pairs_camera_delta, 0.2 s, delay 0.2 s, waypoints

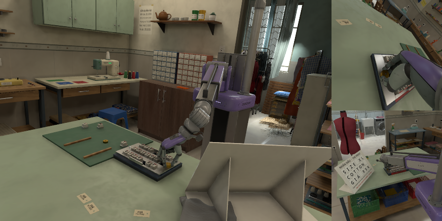R 13 222 963, -8 96 26, -99 -5 -14, 16, tips 16 33 120, 23 64 123, 5 65 122, -8 29 70, -17 31 61. Base. Camera 518, 8 -96 -27

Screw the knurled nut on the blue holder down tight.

position x=-1 y=+1 z=+2 rotation rx=-2.1 ry=+31.9 rz=+8.8 grip=-15 thumb thumb_x=+3 thumb_y=+31 thumb_z=-15 index index_x=-2 index_y=-18 index_z=-5 middle middle_x=+0 middle_y=-16 middle_z=-6 ring ring_x=+0 ring_y=-1 ring_z=-5 little little_x=+0 little_y=-1 little_z=-3 | base forward=+0 left=+0 turn_left=+0.0
